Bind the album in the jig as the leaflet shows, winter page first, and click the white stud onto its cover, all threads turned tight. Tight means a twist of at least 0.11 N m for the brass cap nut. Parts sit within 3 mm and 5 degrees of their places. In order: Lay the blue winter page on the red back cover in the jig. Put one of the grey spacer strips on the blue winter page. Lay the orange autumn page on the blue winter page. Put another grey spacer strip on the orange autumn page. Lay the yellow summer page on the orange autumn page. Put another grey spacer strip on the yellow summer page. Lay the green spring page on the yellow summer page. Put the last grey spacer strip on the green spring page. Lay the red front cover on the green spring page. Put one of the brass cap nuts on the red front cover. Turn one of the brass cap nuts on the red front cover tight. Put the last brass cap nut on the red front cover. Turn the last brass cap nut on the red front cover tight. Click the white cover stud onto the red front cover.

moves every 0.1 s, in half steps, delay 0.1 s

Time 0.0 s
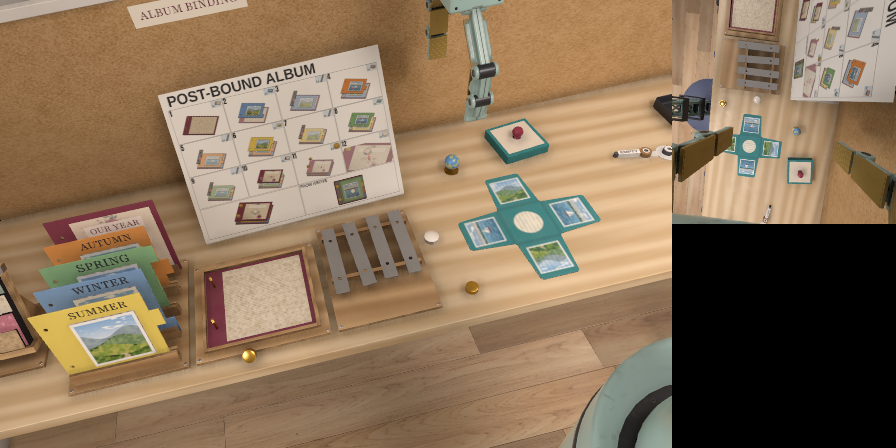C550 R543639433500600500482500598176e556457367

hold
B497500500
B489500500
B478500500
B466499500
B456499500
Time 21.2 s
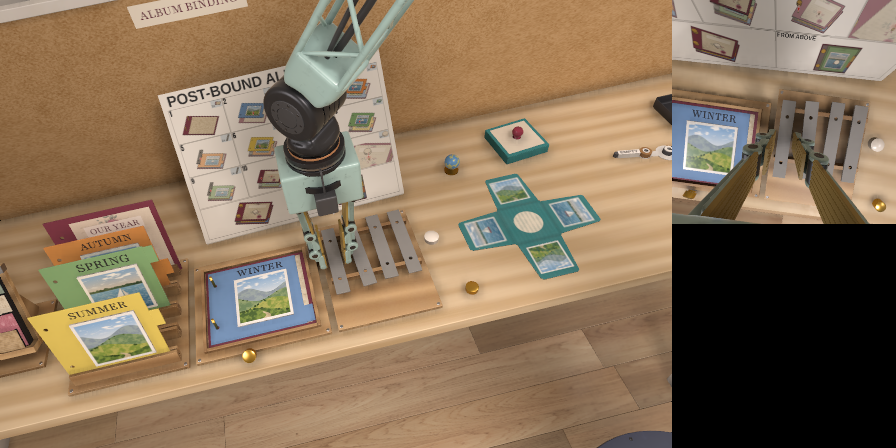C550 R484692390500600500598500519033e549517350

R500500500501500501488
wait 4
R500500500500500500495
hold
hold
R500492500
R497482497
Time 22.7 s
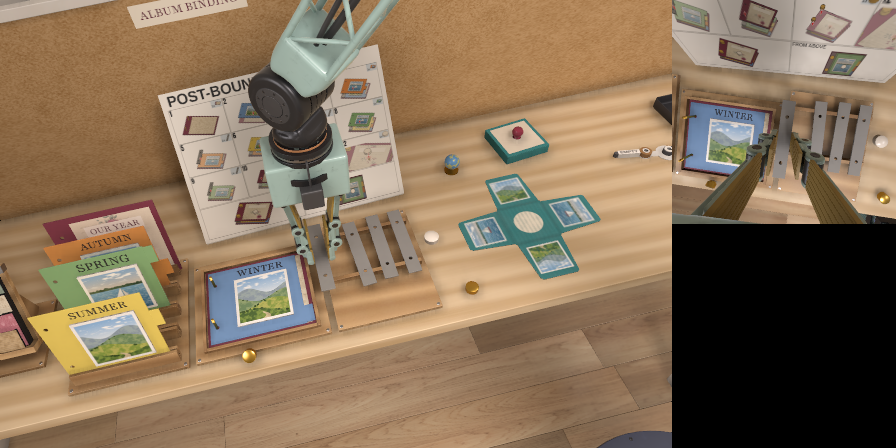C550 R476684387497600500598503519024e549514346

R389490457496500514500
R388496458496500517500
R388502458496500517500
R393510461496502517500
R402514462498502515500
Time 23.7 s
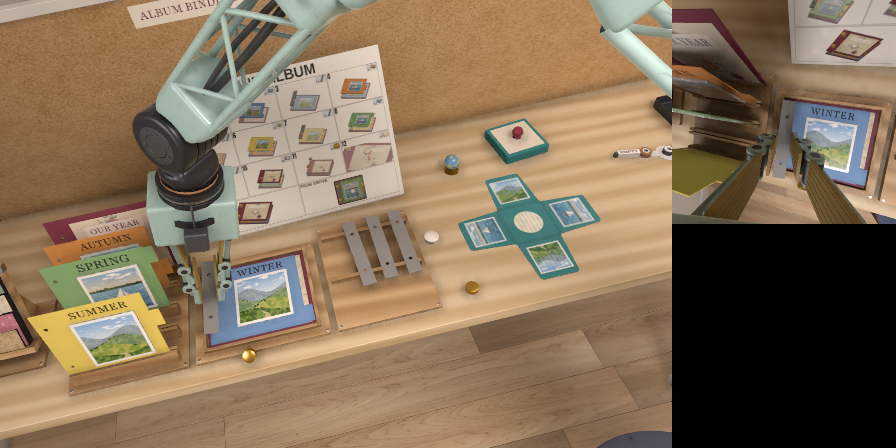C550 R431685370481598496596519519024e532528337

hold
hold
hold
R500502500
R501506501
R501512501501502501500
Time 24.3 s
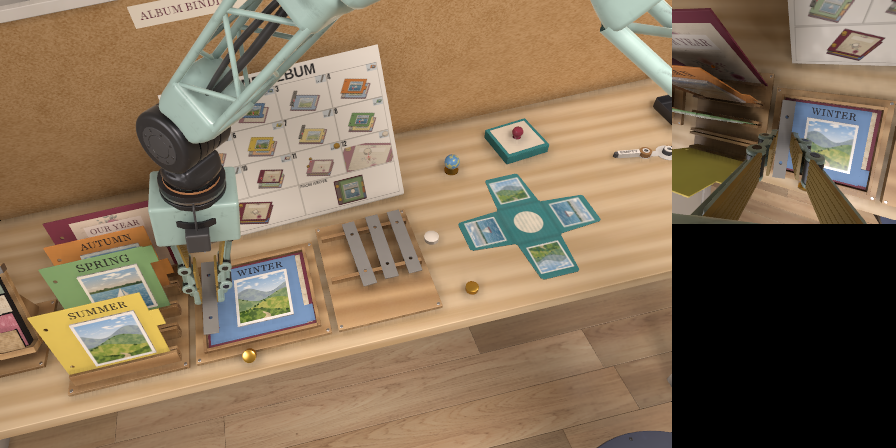C550 R431685370480598496596520519024e532527337

R501516501
R500518500502500496500
R497520500503500489500
R494522500504500480500
R494520500507500475500
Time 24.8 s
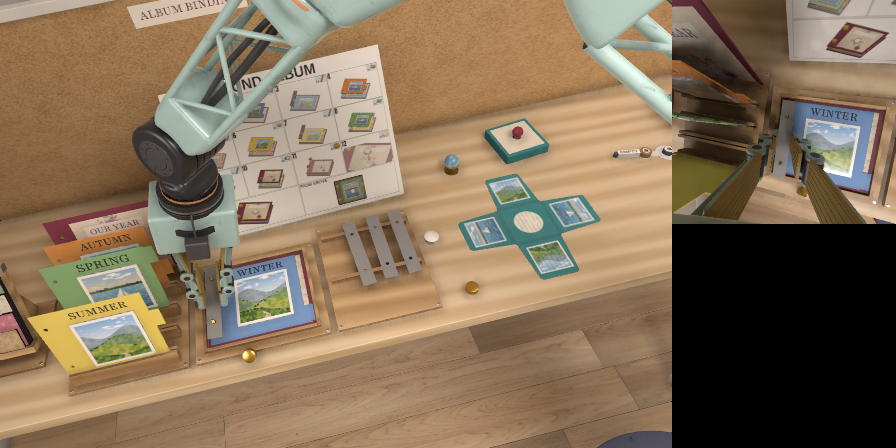C550 R431689370485599498597516518024e529531337

R494516500506500476500
R496510498505500482500
R497504500
hold
hold
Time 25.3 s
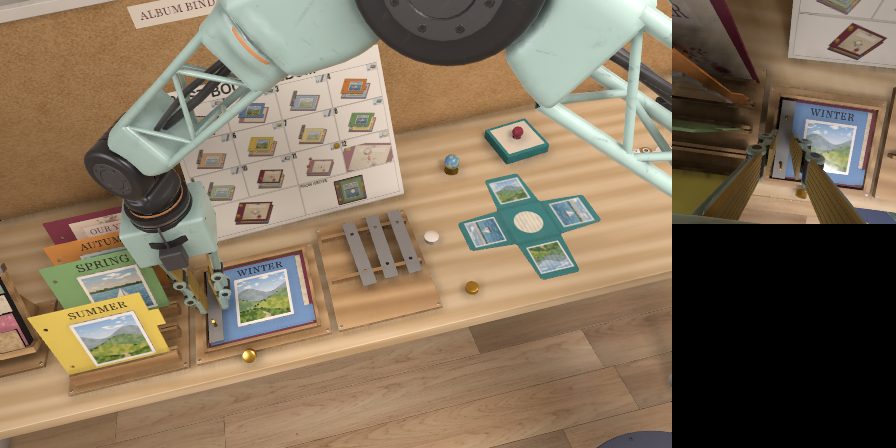C550 R430692371500600501598500519024e521541335

hold
R500500500500500500510
hold
hold
hold
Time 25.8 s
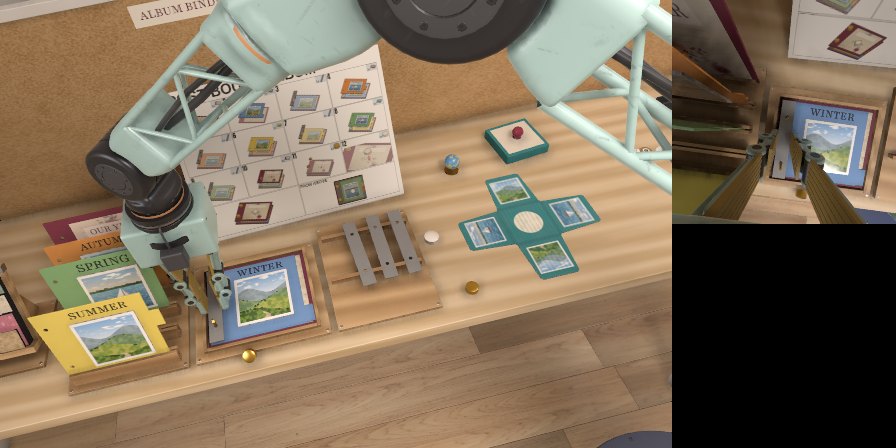C550 R430692370500600501598500519027e521541335

hold
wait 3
R500488500
R500476500500500500488
R501458504502494506500
R502452509506486513500
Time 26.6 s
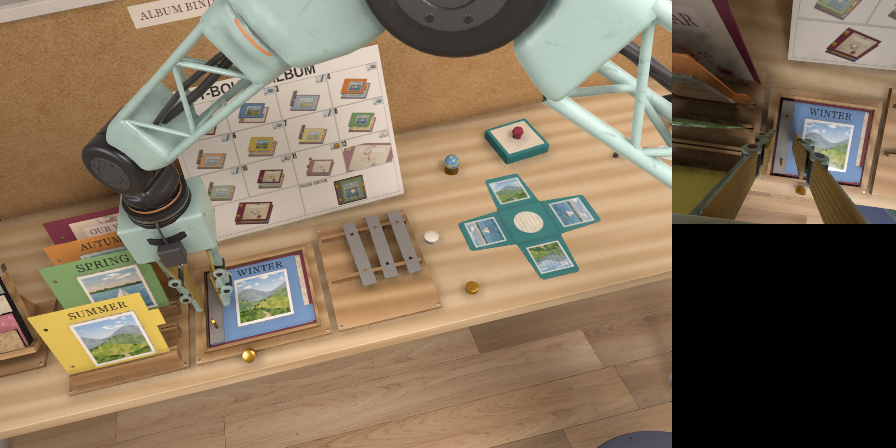C550 R430689371499600501598501519031e522539335

R505450514513472523500
R504460520518462532500
R503468524525456537500
R500470527529454539500
R499476523531458534500
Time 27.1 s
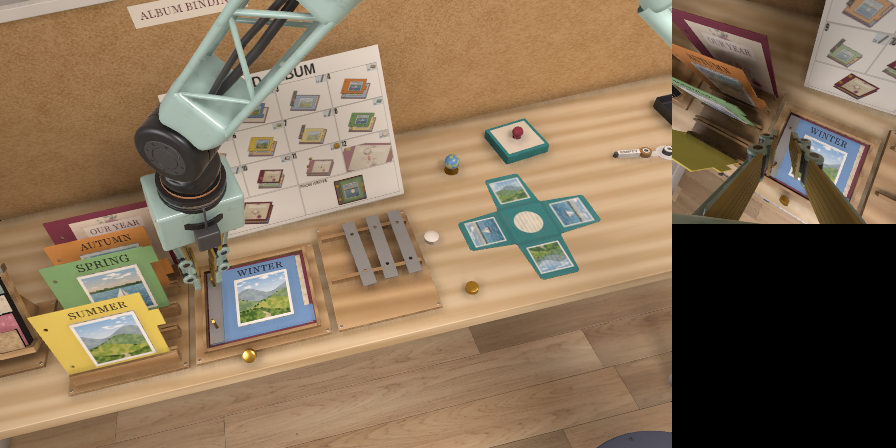C550 R430678375472595512585518549022e535522332

R497482521529464530500
R495484518532466527500
R494484524538466528500
R493482525541464531500
R491484529538464533500
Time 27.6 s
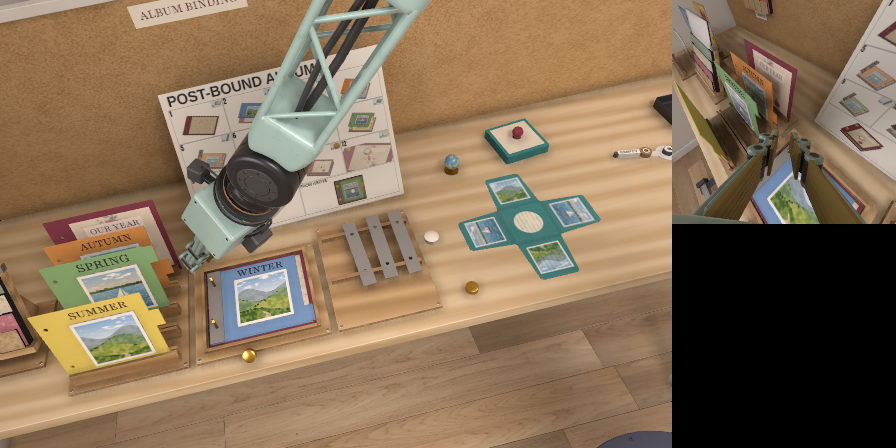C550 R429673381442578525557517580022e543513332

R487488525529464536500
R483492517518464538500
R485494516508462542500
R485496516499460544500
R485498516493458544500
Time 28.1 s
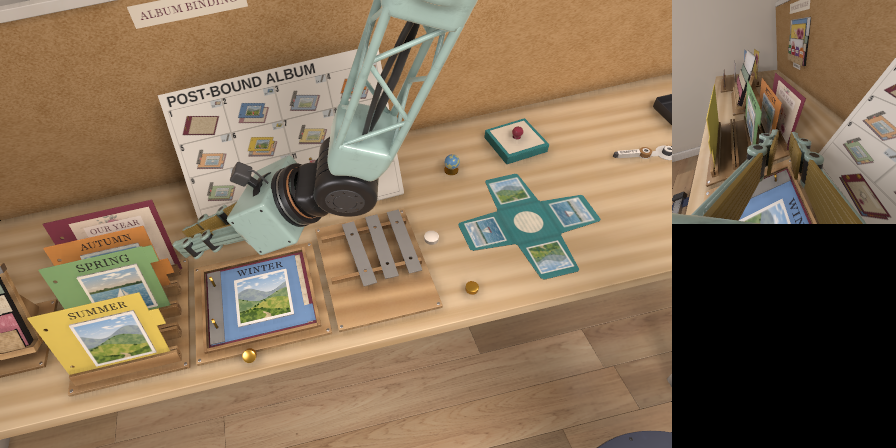C550 R426670386415550515524512596022e543520345

R482500516488456543500
R484502515485456540500
R489504512488464532500
R495504507492474524500
R497502503
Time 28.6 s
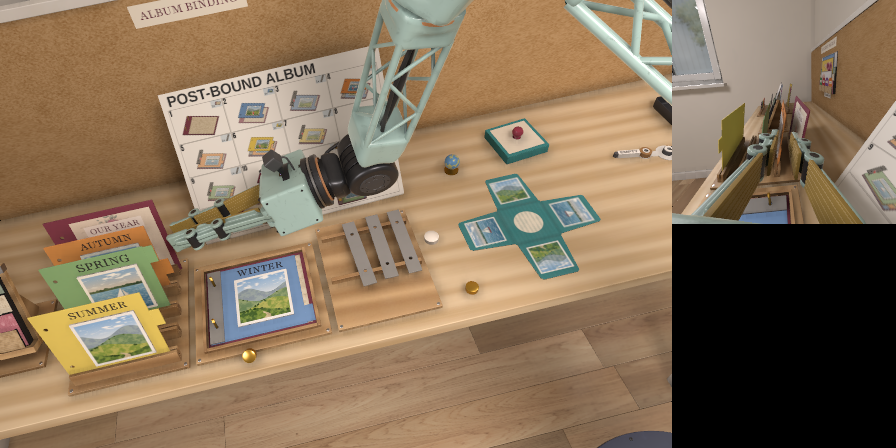C550 R422669389404521482486521597022e541542372

R498506504497494505500
hold
hold
R499500499
hold
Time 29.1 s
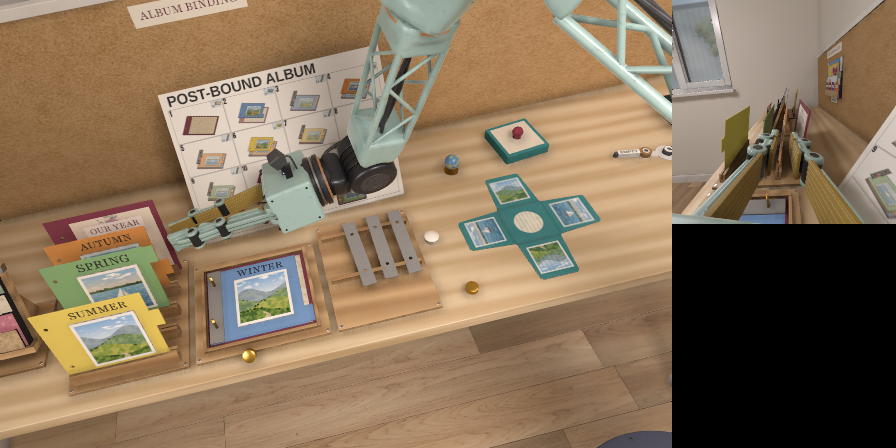C550 R422670390404517477481522596022e541548378

R494502500
R487502498
R475506493
R462508491
R454510490500502500500
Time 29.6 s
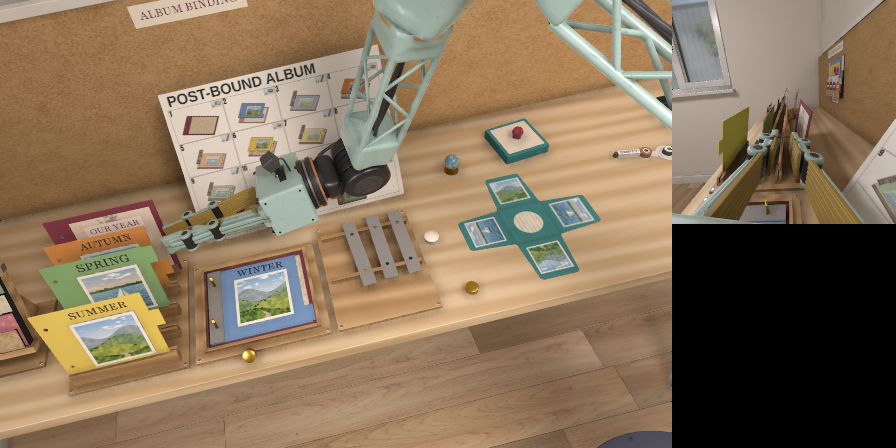C550 R418670389404517477481522596022e539549377

R455508489
R464504489
R476504494
R489502497
hold
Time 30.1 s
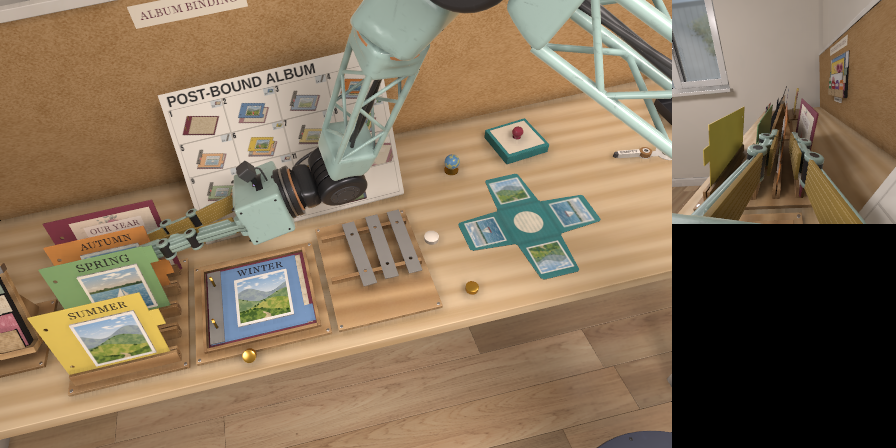C550 R409672387404517477481522596022e534553373

hold
hold
R500500500500500500478
hold
hold
hold
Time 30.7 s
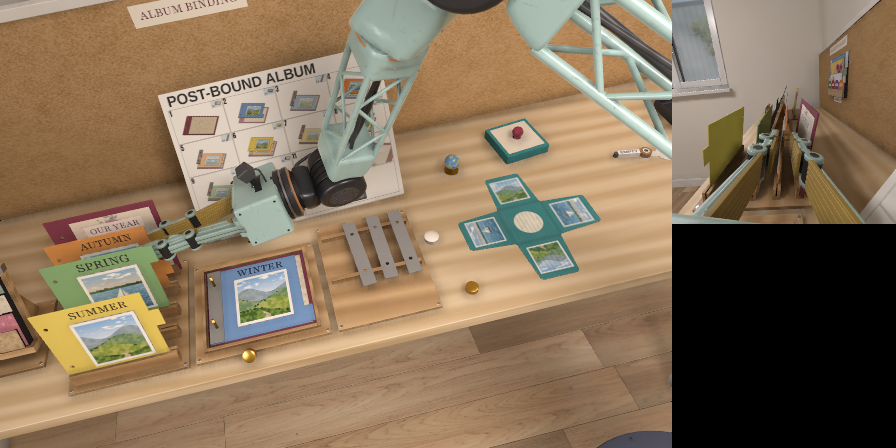C550 R408672387404517478482522596022e533553373

hold
hold
hold
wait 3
R500490503
R501480504
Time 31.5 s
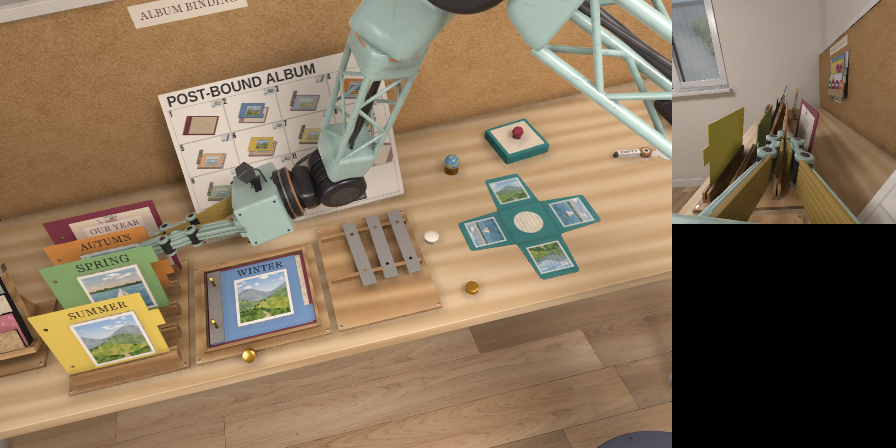C550 R408672387404517478482522596001e533553373

R511460512
R526452517
R554454522501500501500
R581466525
R605482527
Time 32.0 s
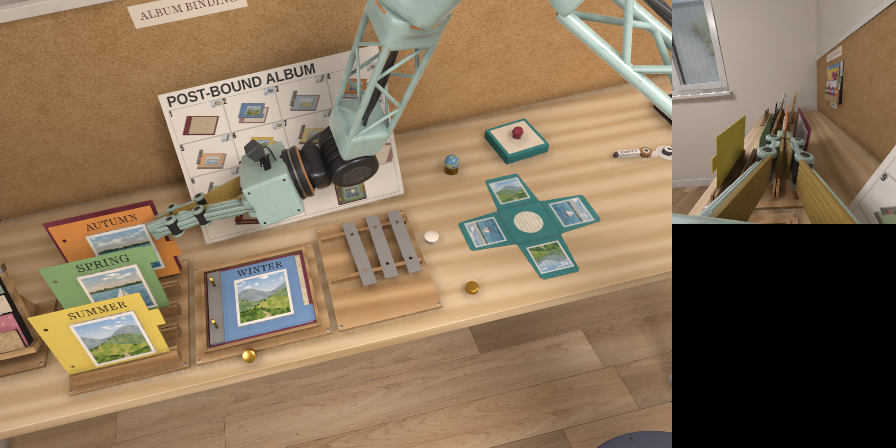C550 R417662390404517479483521596001e539545373

R615496526
R619500525
R619502522497496500500
R607502518486496496500
R587504508474498491500
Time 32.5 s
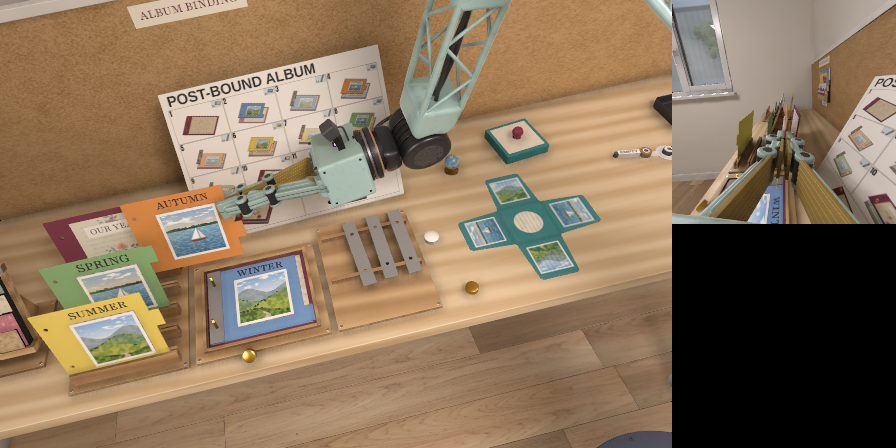C550 R447661396404517480484523596001e555537383

R561512494454500485500
R541518483437502481500
R527528479428504476500
R523534474425506473500
R523540474424506471500
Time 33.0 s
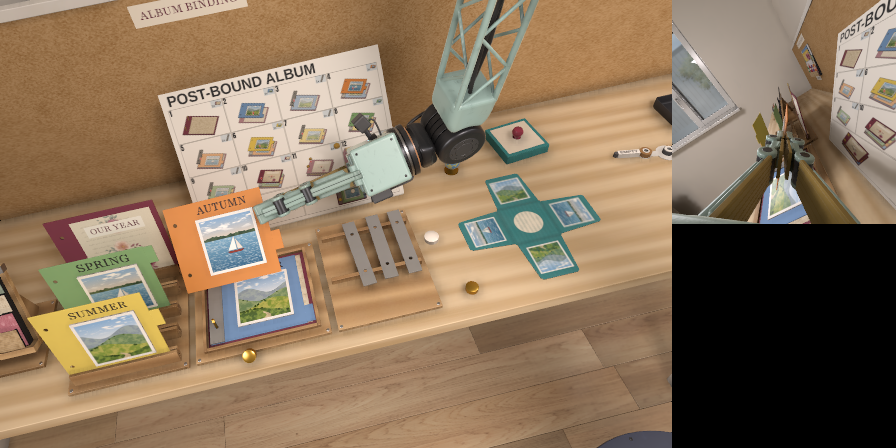C550 R460665393406520473494568573001e563535389

R523544474424508471500
R521550476427508472500
R520550477435508472500
R515542484450506477500
R511528488465504485500
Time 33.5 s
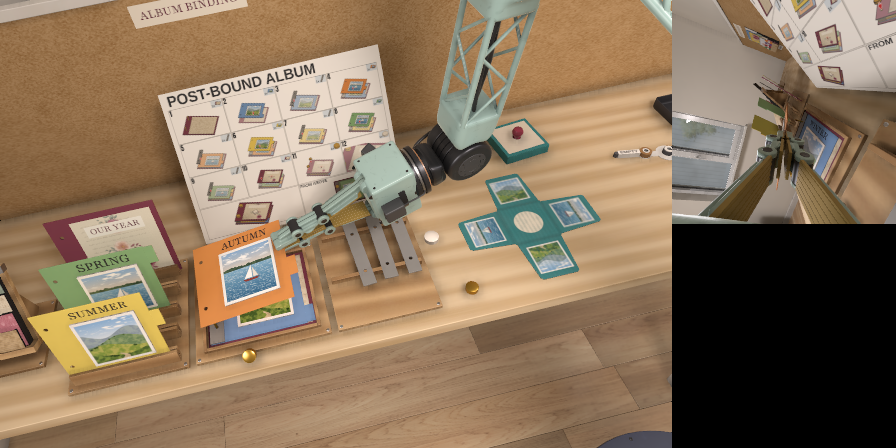C550 R466677387408523467518597516001e561542393

R505514493482502492500
hold
hold
hold
R501502501
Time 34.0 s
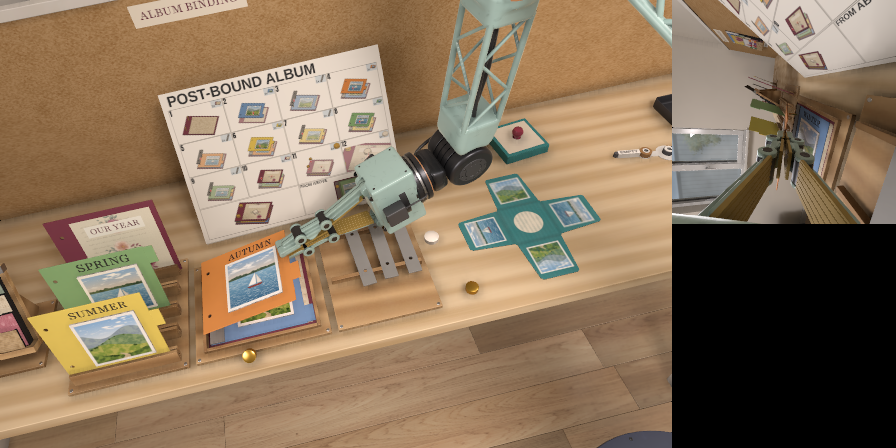C550 R467680386409523466523597504001e560545395

R501506501501500499500
R503510500
R501512499
R500514500
R500518500500498500500
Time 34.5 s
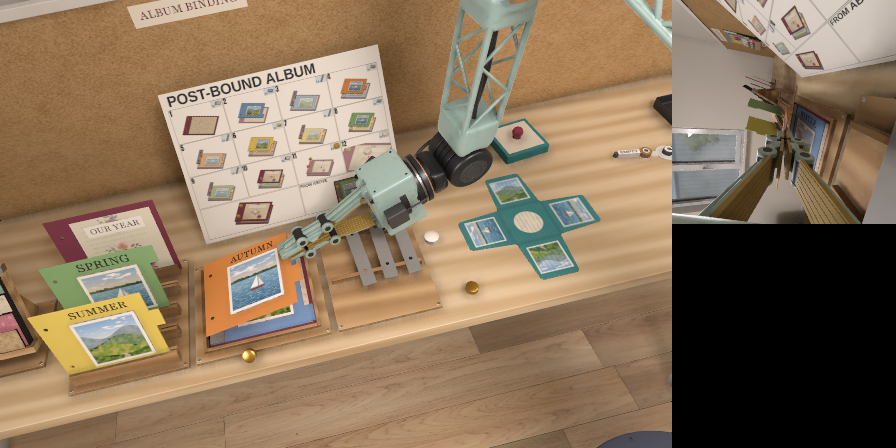C550 R467682386409524466524597505001e560546395

R500522500
R500522500
R500518500
R500510500
hold
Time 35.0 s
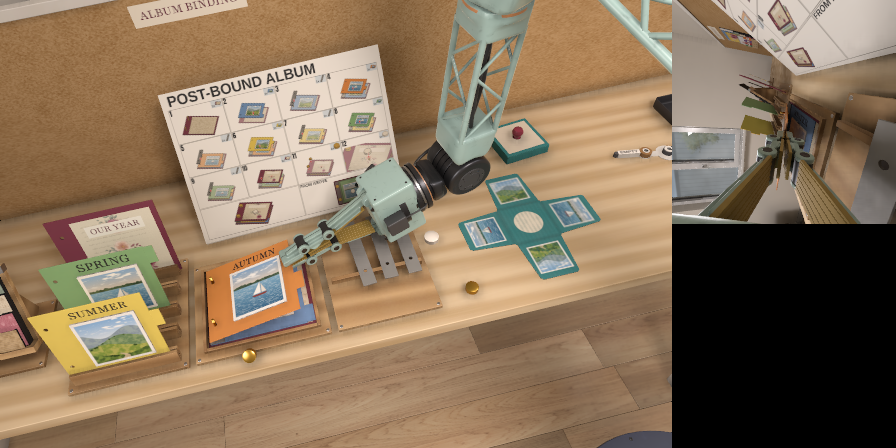C550 R467687386409524465524597505001e558551397

R500502500
hold
hold
R500500500500500500510
R500500500500500500509
hold
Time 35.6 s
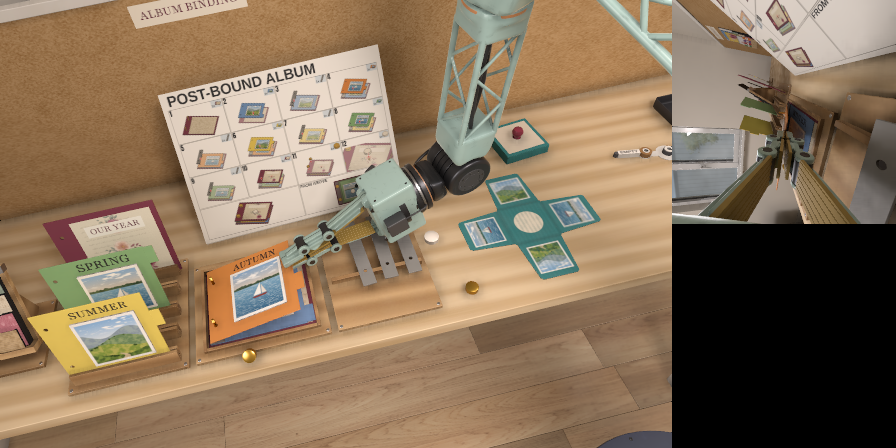C550 R467688386409524465524597505003e558551397

hold
R500502500500500497500
R500504500500500492500
R501506499502500482515
R503504500504500472500
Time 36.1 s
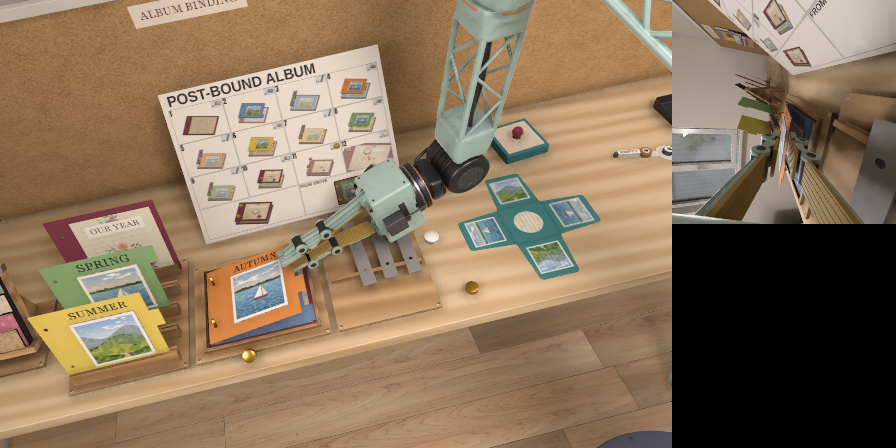C550 R467688386411528465528596505015e558550397

R507502502508500466500
R514500504509500462500
R520498504509500462500
R527498506508500466500
R528500507506502473500
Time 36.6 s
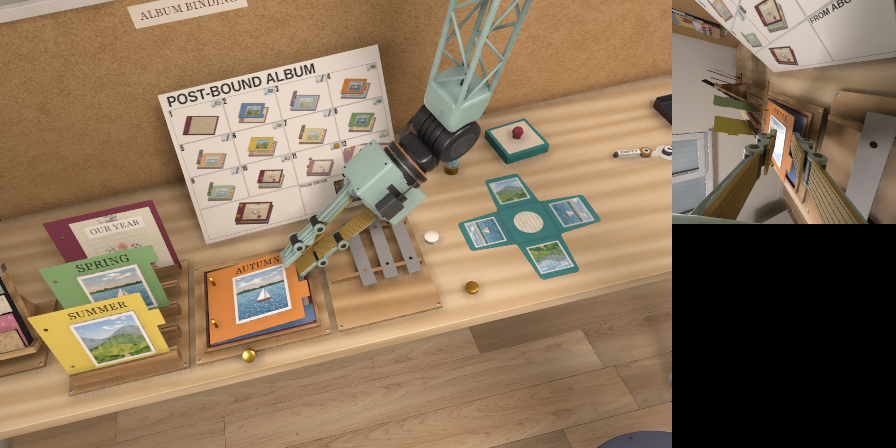C550 R470689386422554467554584510030e562534386

R524500506505502482500
R514500504503500489500
hold
hold
hold
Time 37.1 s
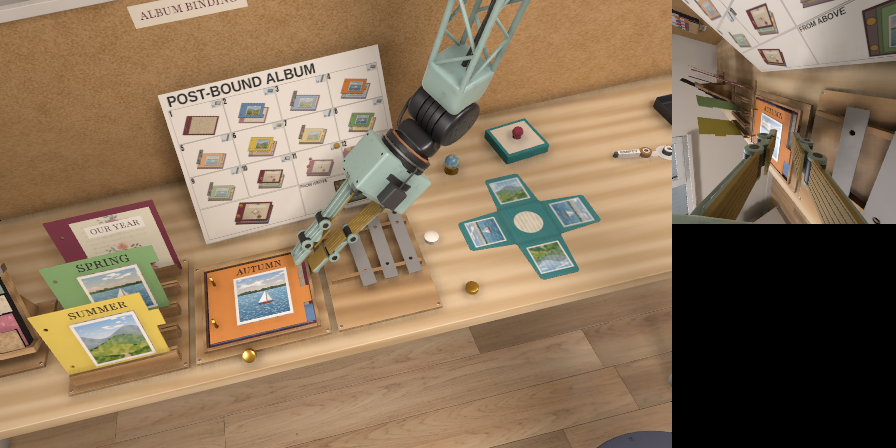C550 R475689387429563469563577512030e564526381

hold
R503498500507502499503
R504496502514506501500
R507492502526512499500
R508492503534516496500
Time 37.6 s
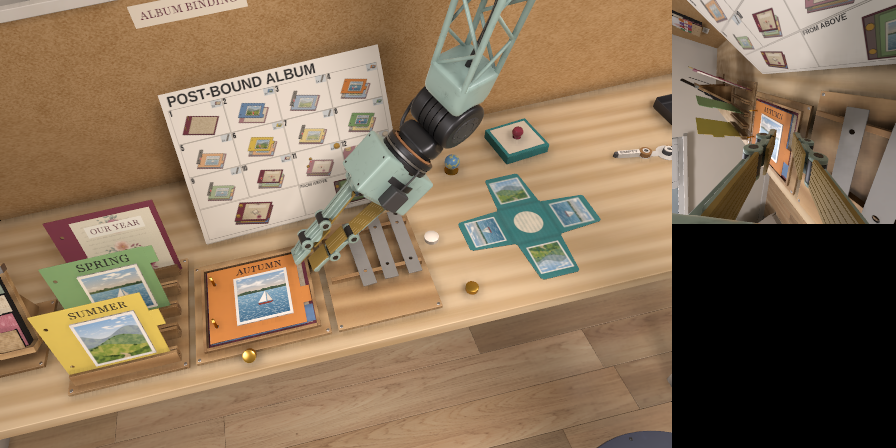C550 R475688388428565475563576515033e565524379

R511490501539514492500
R512492505539512490500
R512492505538510485500
R514494504538508482500
R512494505535508479500
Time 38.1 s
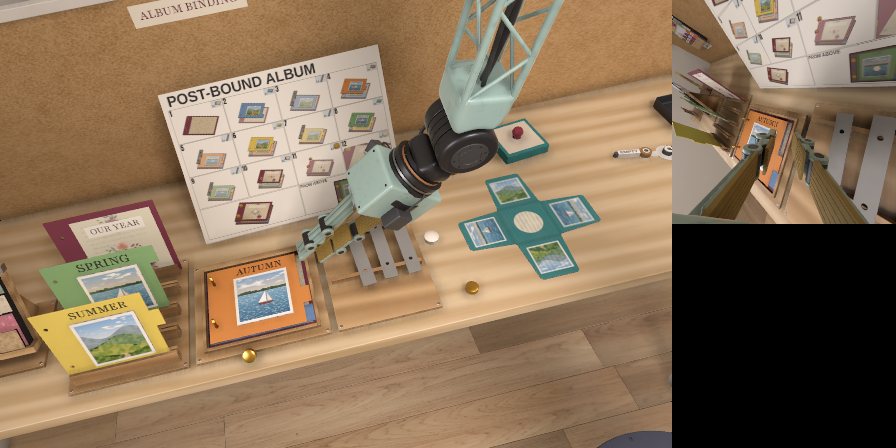C550 R478686389432573505570564532033e563513363

R512494505531506478500
R514494504527506476500
R517494504521506473500
R520494504513506470500
R524492506499506466500
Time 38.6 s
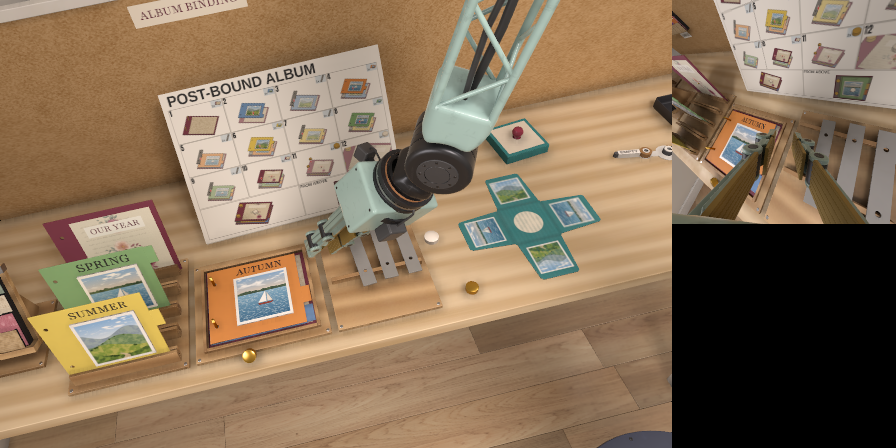C550 R482684390448582525582540541033e561506347

R531494507488508462500
R535496509478510460500
R535500509474512459500
R536506513471512459500
R536510513474510459500
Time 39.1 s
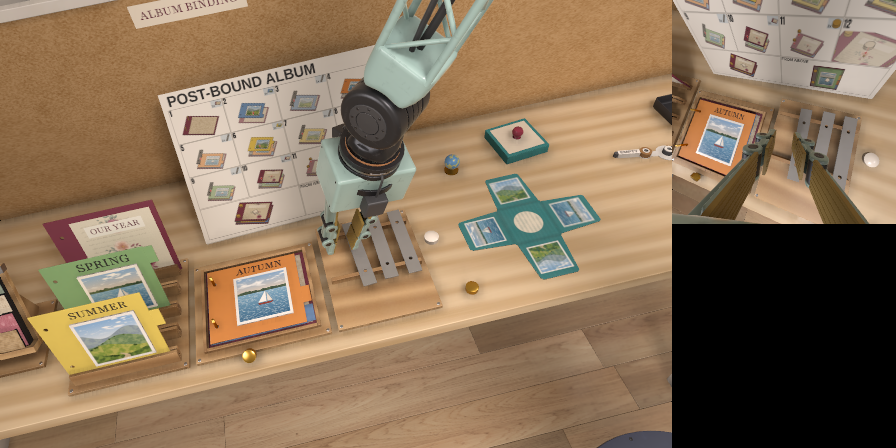C550 R490684392479597514594516530033e562503343

R526508509479508468500
R519508507486506478500
R511504503492504488500
hold
hold
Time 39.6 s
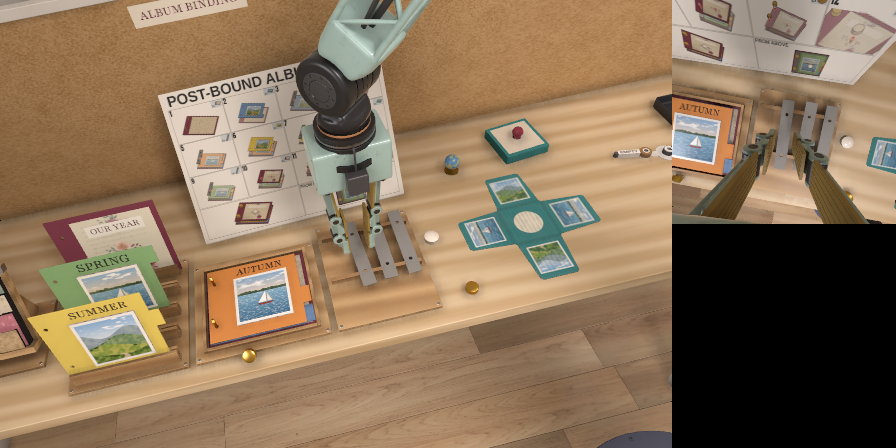C550 R496685393500600500597500524033e558510350

hold
R499508501
R499516501
R499526501503500500500
R500530500
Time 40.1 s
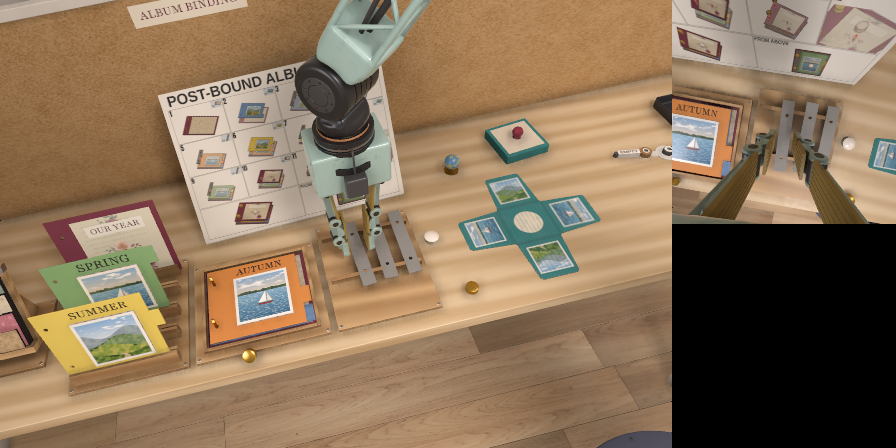C550 R495688393500600500597500524033e557511351

R499526499
R499516501
hold
hold
R500500500500500500488
hold
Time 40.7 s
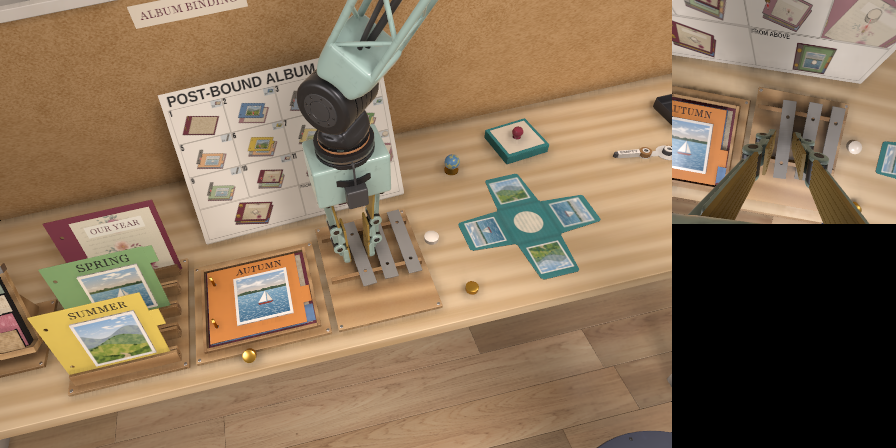C550 R495692393500600501597500524033e554513352

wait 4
R500500500500500500495
hold
hold
R500492500
R496482498
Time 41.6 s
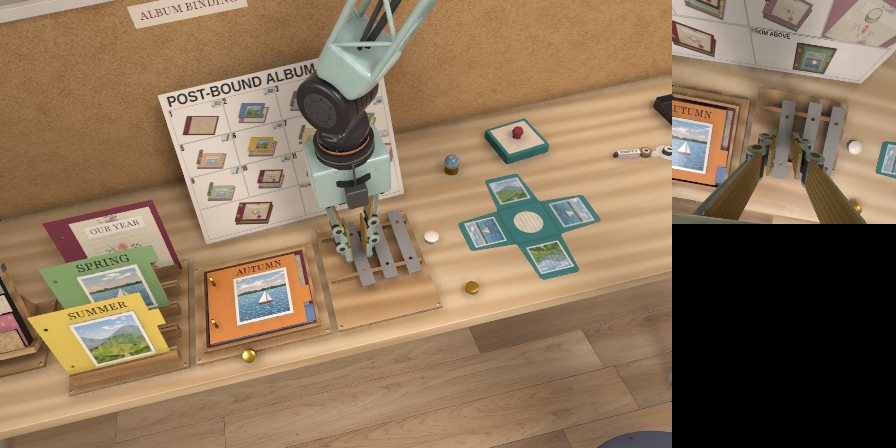C550 R495692393500600501597500524024e554514352

R482470492500500503500
R463466485498500504500
R435470475497500505500
R410476468498500507500
R396484461498502510500
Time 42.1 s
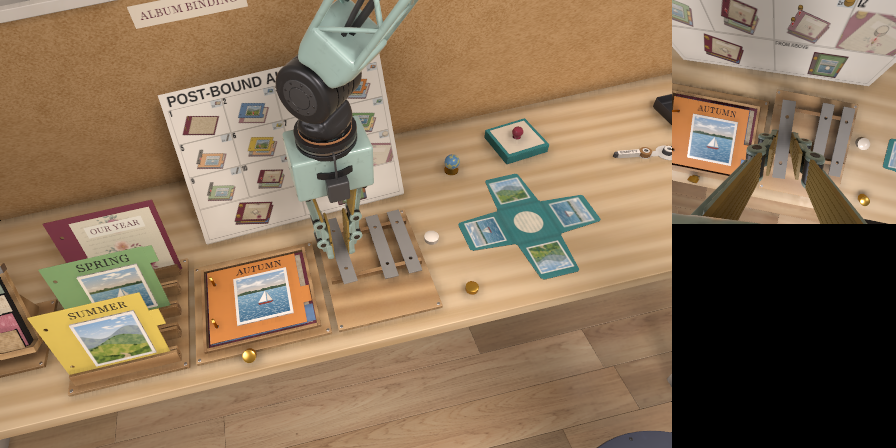C550 R485684390497600500597503524024e554511348

R392488460498502513500
R392494460496502514500
R389496460496502514500
R389502460498502515500
R391506458498502515500
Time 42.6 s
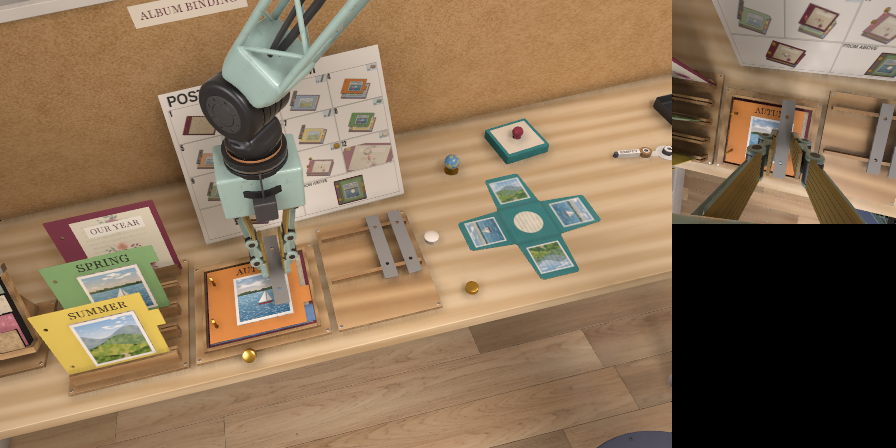C550 R456682379490600499597510521024e544517342

R396510461496504514500
R404512465496504514500
R426512474498502513500
R451508482498502510500
R476504492
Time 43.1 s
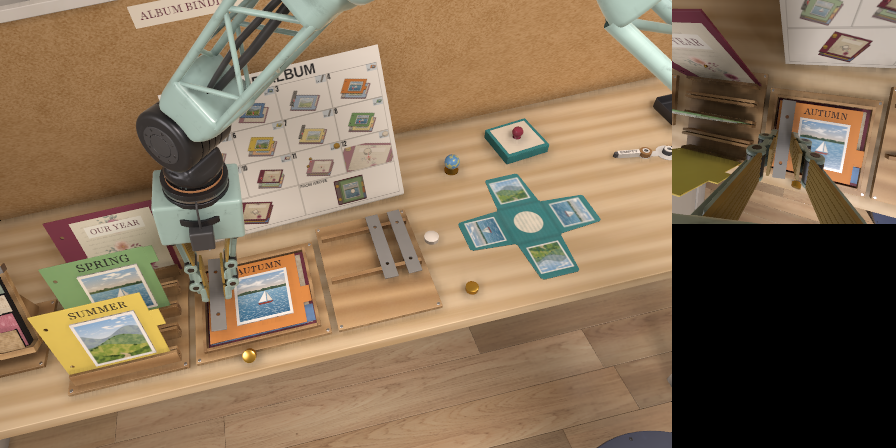C550 R433684371482598498597518519024e532527337

R493502498498500504500
hold
hold
hold
hold
R501504501
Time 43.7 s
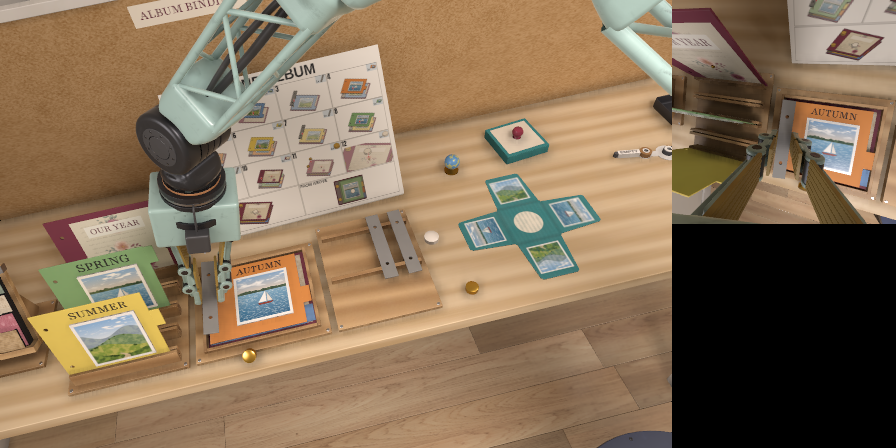C550 R431685370480598497596520518024e532527337

R501508501
R501514501500500503500
R500516503
R499518501500500497500
R497518500501500489500
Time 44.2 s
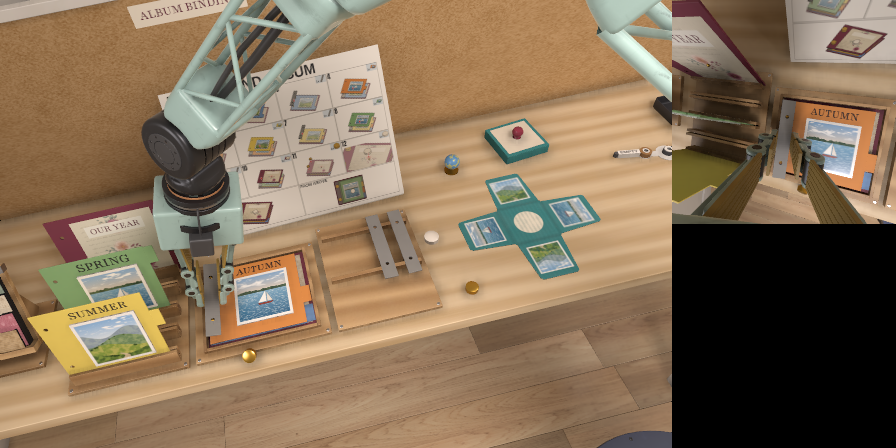C550 R431687371479598497596521518024e531528338

R496520498505500479500
R494518500507500475500
R494514500507500478500
R497510500505500485500
R499502499503500492500
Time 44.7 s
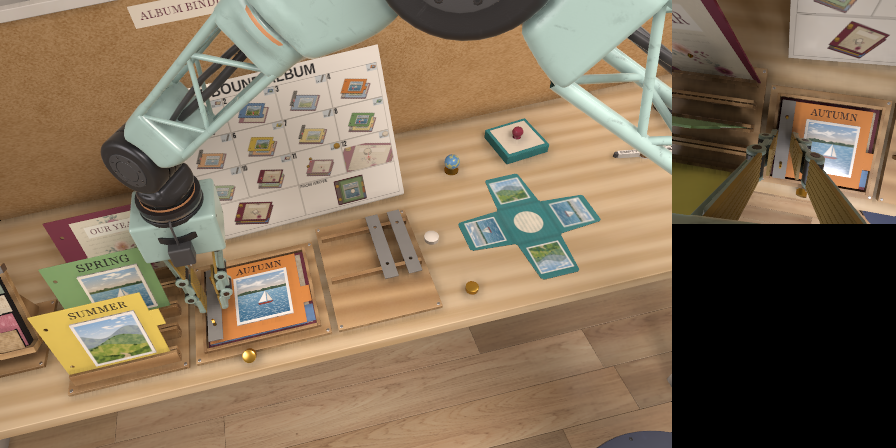C550 R430692371496600499598504519024e523538336

R500502500
hold
hold
R500500500499500501510
hold
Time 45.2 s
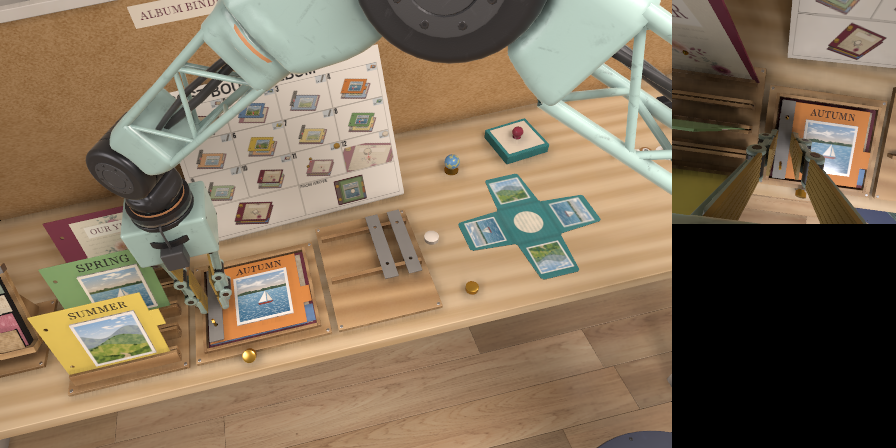C550 R430692371500600501598500519024e521541335

R500500500500500500500
hold
hold
hold
R500486500
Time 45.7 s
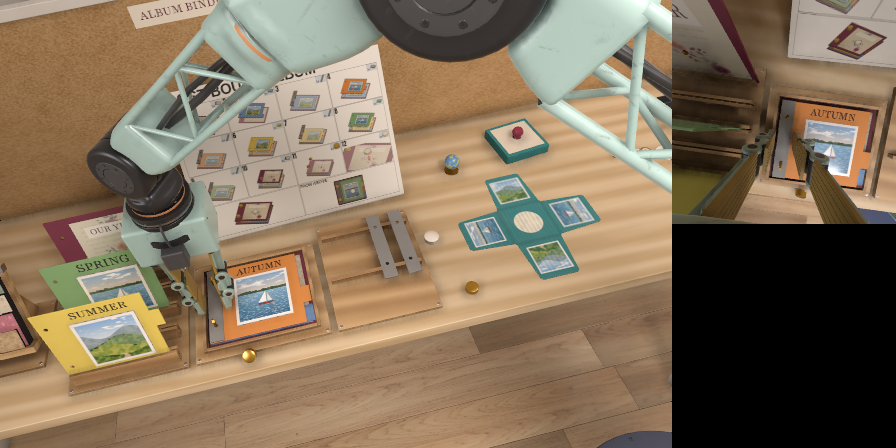C550 R430692370499600500598500519034e521541336

R500472500501498501488
R503456497504490507500
R506450495508480515500
R510450491514466528500
R511458488519456537500
